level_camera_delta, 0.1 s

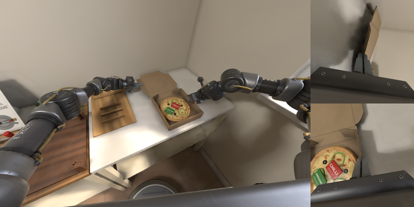R 225 478 497, -25 78 57, 91 0 41, 2. L -114 483 648, 79 41 46, 41 -91 10, 2. Base. Head -5 47. Camera 526, 0 73 69, 100 0 0

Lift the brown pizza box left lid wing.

R499506502495500498501 L500503499504500503501 B500500500 E500500
